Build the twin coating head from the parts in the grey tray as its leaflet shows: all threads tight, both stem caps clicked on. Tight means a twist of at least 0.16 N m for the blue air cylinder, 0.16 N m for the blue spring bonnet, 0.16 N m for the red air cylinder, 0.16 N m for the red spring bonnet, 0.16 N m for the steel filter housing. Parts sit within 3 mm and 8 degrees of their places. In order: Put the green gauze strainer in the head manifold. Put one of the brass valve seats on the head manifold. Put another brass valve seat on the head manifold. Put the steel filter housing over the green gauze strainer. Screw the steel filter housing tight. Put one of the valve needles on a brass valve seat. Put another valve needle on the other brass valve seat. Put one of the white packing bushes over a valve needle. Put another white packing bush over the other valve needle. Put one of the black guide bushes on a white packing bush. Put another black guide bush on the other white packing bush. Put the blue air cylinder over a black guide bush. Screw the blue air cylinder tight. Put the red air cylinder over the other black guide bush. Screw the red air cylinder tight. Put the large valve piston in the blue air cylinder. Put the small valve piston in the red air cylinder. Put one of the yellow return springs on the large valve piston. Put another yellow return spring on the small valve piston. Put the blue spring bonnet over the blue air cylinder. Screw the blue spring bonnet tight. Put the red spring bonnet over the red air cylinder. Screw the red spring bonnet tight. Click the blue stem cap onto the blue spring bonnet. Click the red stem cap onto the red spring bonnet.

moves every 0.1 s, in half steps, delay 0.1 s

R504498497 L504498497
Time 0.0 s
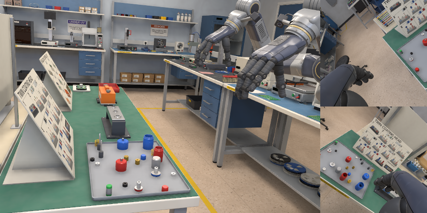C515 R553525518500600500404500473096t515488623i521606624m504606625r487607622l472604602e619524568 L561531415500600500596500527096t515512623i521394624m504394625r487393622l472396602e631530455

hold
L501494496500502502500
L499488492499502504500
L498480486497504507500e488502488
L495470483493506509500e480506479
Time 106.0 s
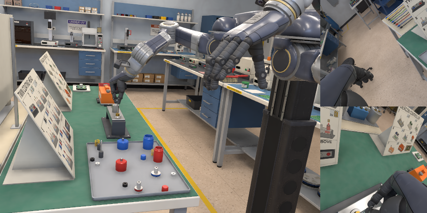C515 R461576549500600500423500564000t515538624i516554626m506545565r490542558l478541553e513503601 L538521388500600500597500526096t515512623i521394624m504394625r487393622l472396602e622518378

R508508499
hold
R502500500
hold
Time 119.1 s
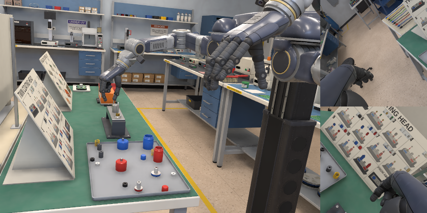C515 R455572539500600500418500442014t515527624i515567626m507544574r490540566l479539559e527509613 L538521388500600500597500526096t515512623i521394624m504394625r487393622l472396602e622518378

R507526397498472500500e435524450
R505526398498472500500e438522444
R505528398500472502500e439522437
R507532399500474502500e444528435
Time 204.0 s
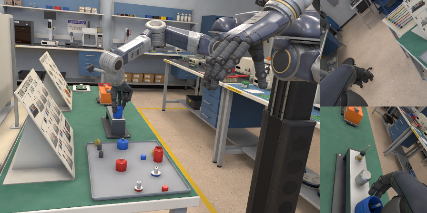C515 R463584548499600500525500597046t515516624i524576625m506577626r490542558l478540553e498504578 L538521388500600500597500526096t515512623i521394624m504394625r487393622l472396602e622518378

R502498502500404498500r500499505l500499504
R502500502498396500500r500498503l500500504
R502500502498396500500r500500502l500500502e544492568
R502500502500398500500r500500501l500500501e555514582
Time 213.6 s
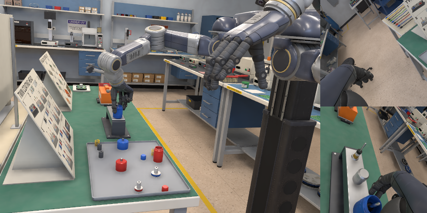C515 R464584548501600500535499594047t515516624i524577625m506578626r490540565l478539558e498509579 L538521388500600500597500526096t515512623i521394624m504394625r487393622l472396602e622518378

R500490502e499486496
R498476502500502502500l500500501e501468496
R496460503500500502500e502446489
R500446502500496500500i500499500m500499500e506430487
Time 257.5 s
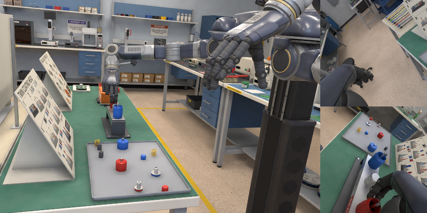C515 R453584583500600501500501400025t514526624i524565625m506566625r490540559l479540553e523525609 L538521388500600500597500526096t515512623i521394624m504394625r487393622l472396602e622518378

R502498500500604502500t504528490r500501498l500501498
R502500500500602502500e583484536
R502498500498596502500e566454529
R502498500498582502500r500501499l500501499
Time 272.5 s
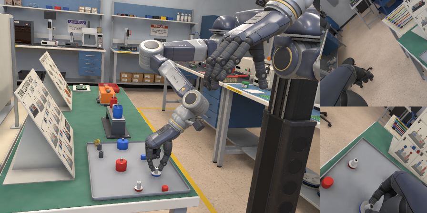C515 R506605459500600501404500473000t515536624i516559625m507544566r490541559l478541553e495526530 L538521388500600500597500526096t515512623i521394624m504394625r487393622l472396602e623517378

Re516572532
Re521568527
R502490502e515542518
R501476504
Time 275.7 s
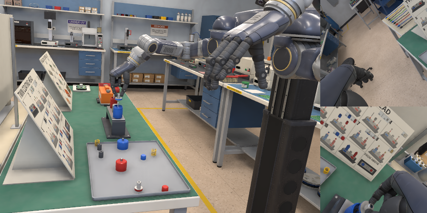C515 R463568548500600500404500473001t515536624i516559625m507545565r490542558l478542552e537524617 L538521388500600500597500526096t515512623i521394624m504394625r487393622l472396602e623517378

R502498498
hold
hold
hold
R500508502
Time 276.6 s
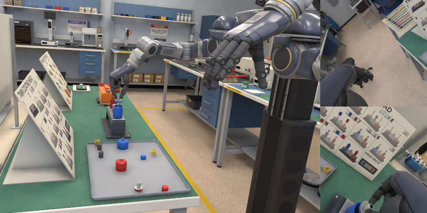C515 R463571548500600500404500473001t515536624i516559625m507545565r490542558l478542552e538525617 L538521388500600500597500526096t515512623i521394624m504394625r487393622l472396602e623517378

R502520502e504506501
R502518502
R502516502
R502514500
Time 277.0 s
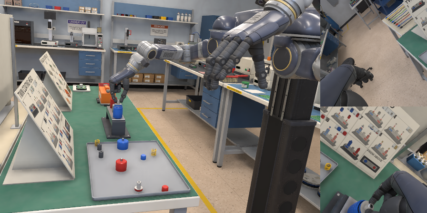C515 R463575549500600500404500473001t515536624i516559625m507545565r490542558l478542552e538527617 L538521388500600500597500526096t515512623i521394624m504394625r487393622l472396602e623517378

R502512500
hold
hold
hold
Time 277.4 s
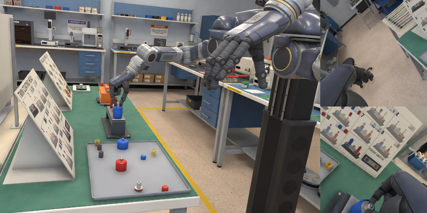C515 R463578548500600500404500473001t515536624i516559625m507545565r490542558l478542552e539529616 L538521388500600500597500526096t515512623i521394624m504394625r487393622l472396602e623517378

Rt500503499i500497499
Rt500499500i500499500
Rt500498500i500502500
Rt500498500i500503500
Rt500497500i500504500
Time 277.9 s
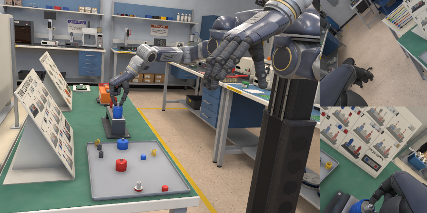C515 R463577548500600500404500473004t515534624i516560625m507545565r490542558l478542552e539529616 L538521388500600500597500526096t515512623i521394624m504394625r487393622l472396602e623517378

Rt500496500
Rm500498503r500498503l501498503
Ri499501500m500499504r500497504l500499503
R502492502r500499506l501497503
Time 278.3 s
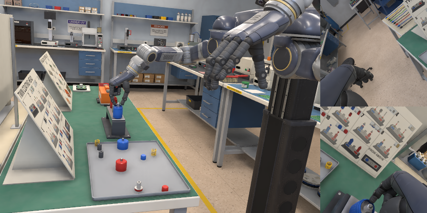C515 R463577548500600500404500473009t515530624i516563625m507544566r490540559l479540554e539529616 L538521388500600500597500526096t515512623i521394624m504394625r487393622l472396602e623517378

R502480502m500500502l501498503
R503468495t500498500i500501500m499500502r500501503l501499503
R507460483r500500502l500500502
R513462459i500501500m500500502r500500502e468476491
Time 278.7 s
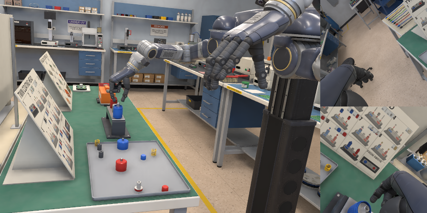C515 R463573548500600500404500473010t515529624i515565625m506543570r490540565l479538558e538527617 L538521388500600500597500526096t515512623i521394624m504394625r487393622l472396602e623517378

R520474430m500500502l500500501e448484479
R527488406m500500502e429492464
R529498398m500500502l500501501e421500451
R529504396m500500502e416504437
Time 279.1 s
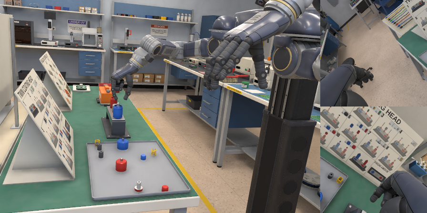C515 R467568531500600500404500473011t515528624i515566625m506543572r490540566l479539559e527524612 L538521388500600500597500526096t515512623i521394624m504394625r487393622l472396602e623517378

R529510396m500500502e419508431
R531514397e423510420
R531514397e428510411
R529516398e435510404
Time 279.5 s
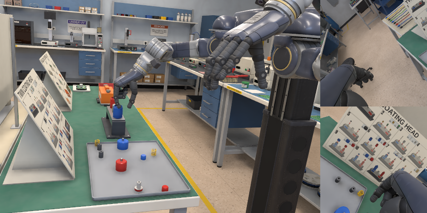C515 R474570508500600500404500473011t515528624i515566625m506543574r490540566l479539559e510525596 L538521388500600500597500526096t515512623i521394624m504394625r487393622l472396602e623517378

R529520400e444512398
R529522400e454512396
R529524400e465516390
R529526400e475516391
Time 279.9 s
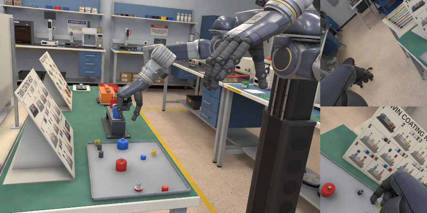C515 R480575486500600500404500473011t515528624i515566625m506543574r490540566l479539559e497527574 L538521388500600500597500526096t515512623i521394624m504394625r487393622l472396602e623517378

R530528402e484514393
R528530402e494516393
R528532404e502516396
R528536404e511516401
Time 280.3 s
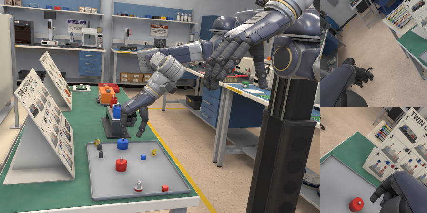C515 R486582463500600501404501473011t515528624i515566625m506543574r490540566l479539559e493531550 L538521388500600500597500526096t515512623i521394624m504394625r487393622l472396602e623517378

R527540406e518516404
R526544412e525516408
R523546421e529518420
R518540440e528516438
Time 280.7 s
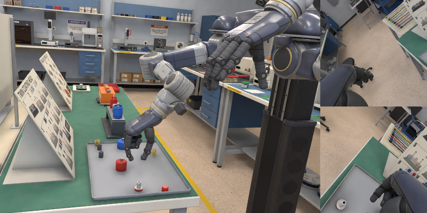C515 R491591443500600501404501473011t515528624i515566625m506543574r490540566l479539559e497534529 L538521387500600500597500526096t515512623i521394624m504394625r487393622l472396602e623517378

R512532463e520512462
R505518483
hold
hold
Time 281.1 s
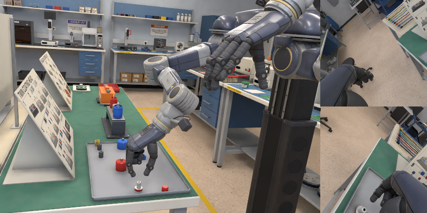C515 R493597435500600501404500473011t515528624i515566625m506543574r490540566l479539559e502536519 L538521388500600500597500526096t515512623i521394624m504394625r487393622l472396602e623517378

hold
hold
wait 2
R503500506
hold
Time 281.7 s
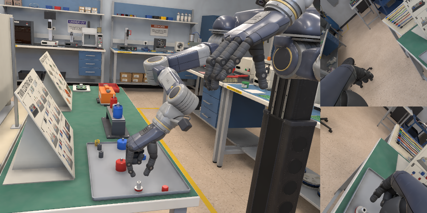C515 R493597435500600500404500473011t515528624i515566625m506543574r490540566l479539559e502537519 L538521388500600500597500526096t515512623i521394624m504394625r487393622l472396602e623517378

hold
R500498502
hold
hold
R502506502
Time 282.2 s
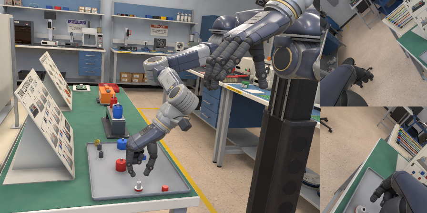C515 R493597435500600500404500473011t515528624i515566625m506543574r490540566l479539559e502537519 L538521388500600500597500526096t515512623i521394624m504394625r487393622l472396602e623517378

R500514502
R500522502
R500528502
R500526502
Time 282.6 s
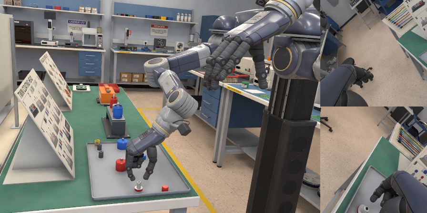C515 R493601435500600500404500473011t515528624i515566625m506543574r490540566l479539559e502538519 L538521388500600500597500526096t515512623i521394624m504394625r487393622l472396602e623517378

R502516502
R502506502
hold
hold
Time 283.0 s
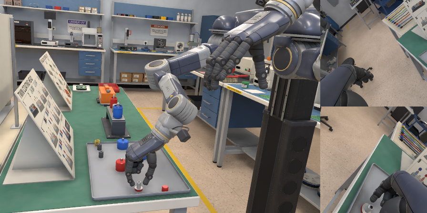C515 R493605435500600500404500473011t515528624i515566625m506543574r490540566l479539559e503540519 L538521388500600500597500526096t515512623i521394624m504394625r487393622l472396602e623517378

Rt500504500i500496500
Rt500505500i500495500
Ri500495500
Rt500504500i500495500
Rt500504500i500495500
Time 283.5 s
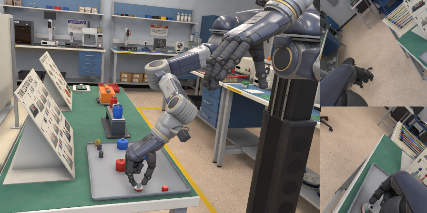C515 R493605435500600500404500473004t515533624i515561626m506543574r490540566l479539559e503540519 L538521388500600500597500526096t515512623i521394624m504394625r487393622l472396602e623517378

Rt500504500i501495500
Rt500501499i500497499
Rt501505498i501494497m500500499r500500498l500500499
Rt501507497i501493497m500500497r500500497l501500497
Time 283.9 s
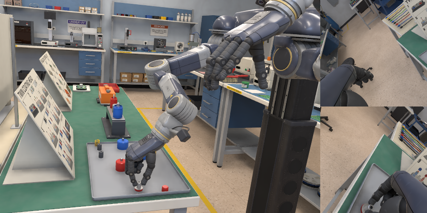C515 R493604435500600500404500473002t515534624i516558626m506543574r490540566l479539559e503540519 L538521388500600500597500526096t515512623i521394624m504394625r487393622l472396602e623517378

Rt501508498
Rm500500497r500500497l501500497
Rm500500497r500500497
Rm500500497l500500498
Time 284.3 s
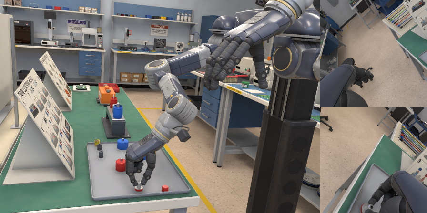C515 R493604435500600500404500473000t515535624i516557625m506543570r491540562l479539556e503540519 L538521388500600500597500526096t515512623i521394624m504394625r487393622l472396602e623517378

Rm500500497r500500497l500500498
R501486504
R501470506m500500497r499501498l500501498
R497444517e484474513
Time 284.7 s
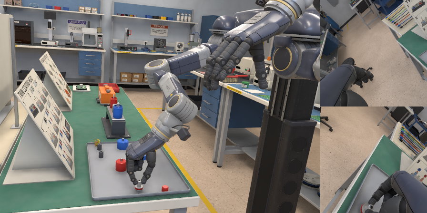C515 R493603435500600500404500473000t515535624i516557625m507544567r491540559l479540554e503540519 L538521388500600500597500526096t515512623i521394624m504394625r487393622l472396602e623517378

R493426532e474466529
R487422555m500501499r500501499l500501499e470466548
R483428576e469472568
R479438589e473476580
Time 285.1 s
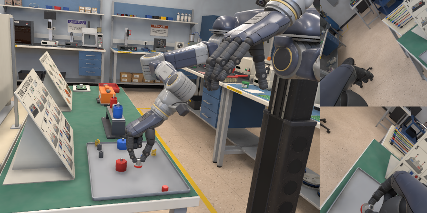C515 R491588444500600500404500473001t515535624i516557625m507544565r490541558l478541552e498534526 L538521387500600500597500526096t515512623i521394624m504394625r487393622l472396602e623517378

R475448593r500502499e479480589
R476454597e486484594
R476460599e493486601
R475466602e501486603
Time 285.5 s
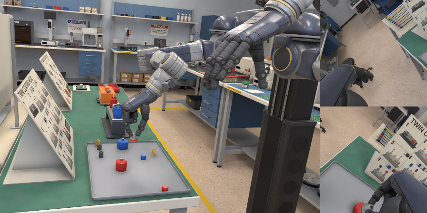C515 R485577464500600500404500473001t515535624i516557625m507545565r490543557l478541552e493529545 L538521388500600500597500526096t515512623i521394624m504394625r487393622l472396602e623517378

R473468604e510486606
R475472604e520490604
R475474604e530492602
R475478604e539488607
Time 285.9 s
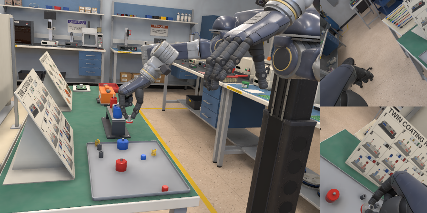C515 R479570486500600500404500473001t515535624i516557625m507545565r490543557l478541552e495527569 L538521388500600500597500526096t515512623i521394624m504394625r487393622l472396602e623517378

R473480604e548490603
R473482604e557494598
R473484604e567498594
R474486606e573496585
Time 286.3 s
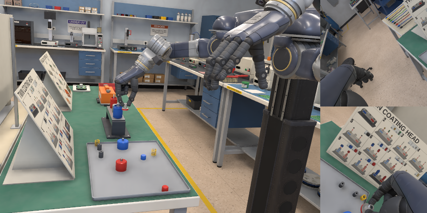C515 R473566509500600500404500473001t515535624i516557625m507545565r490543557l478541552e506525592 L538521388500600500597500526096t515512623i521394624m504394625r487393622l472396602e623517378

R476486606e578498578
R476488606e578498566
R473492604e577496556
R473494604
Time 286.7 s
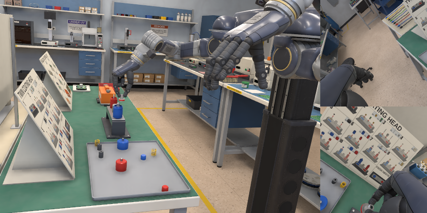C515 R467564532500600500404500473001t515535624i516557625m507545565r490543557l478541552e523524609 L538521388500600500597500526096t515512623i521394624m504394625r487393622l472396602e623517378

R473496604
R474498606e566506529
R474500606e559500524
R473502604e547504516
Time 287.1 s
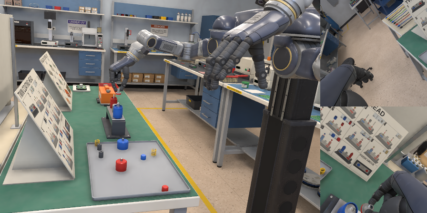C515 R461563554500600500404500473001t515535624i516557625m507545565r490543557l478541552e538525617 L538521388500600500597500526096t515512623i521394624m504394625r487393622l472396602e623517378

R475506602e540510511
R476512597e532512507
R480518587e525514504
R486516561e514510502
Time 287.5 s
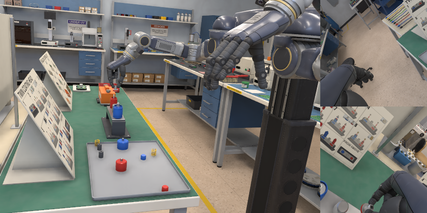C515 R455565576500600500404500473001t515535624i516557625m507545565r490543557l478541552e548527620 L538521388500600500597500526096t515512623i521394624m504394625r487393622l472396602e623517378

R492512536
R498506514
R501502504
hold
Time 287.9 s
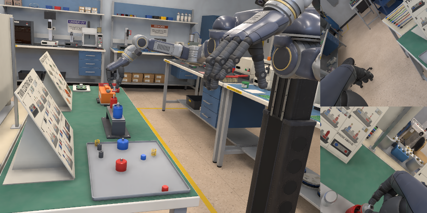C515 R453568583500600500404500473001t515535624i516557625m507545565r490543557l478541552e550529620 L538521388500600500597500526096t515512623i521394624m504394625r487393622l472396602e623517378

hold
hold
hold
R504498497
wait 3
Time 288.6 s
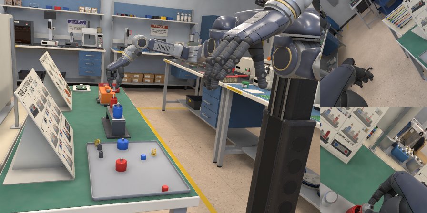C515 R454568583500600500404500474001t515535624i516557625m507545565r490543557l478541552e550529620 L538521388500600500597500526096t515512623i521394624m504394625r487393622l472396602e623517378

R502508500
R502516500
R502520500
R500518502
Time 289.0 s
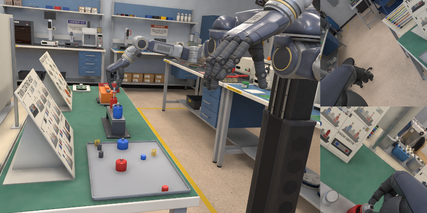C515 R454570583500600500404500473001t515535624i516557625m507545565r490543557l478541552e550530620 L538521388500600500597500526096t515512623i521394624m504394625r487393622l472396602e623517378

R500518502
R502518500
R502518500
R502516502
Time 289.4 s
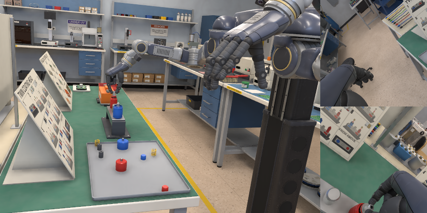C515 R453574583500600500404500473001t515535624i516557625m507545565r490543557l478541552e550532619 L538521388500600500597500526096t515512623i521394624m504394625r487393622l472396602e623517378

R502514500
R502514500
R502506500
Rt503507498i501494499e500496502
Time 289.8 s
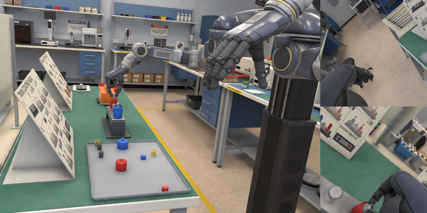C515 R453577583500600500404500473001t515535624i516557625m507545565r490543557l478541552e550534619 L538521388500600500597500526096t515512623i521394624m504394625r487393622l472396602e623517378

hold
R502498502
hold
hold
